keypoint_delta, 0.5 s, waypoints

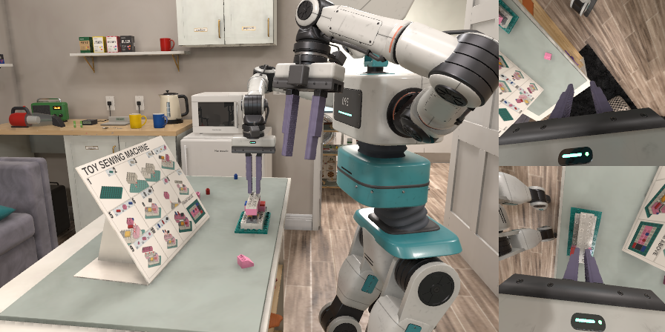R 9 369 1199, -1 100 0, -99 -1 12, 13. L 93 162 766, -13 98 -15, 77 1 -64, 41. Base. Camera 1303, 0 24 97, 100 2 0

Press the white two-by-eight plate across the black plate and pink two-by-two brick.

R503504519500499501500499501 L500500500 B500500500
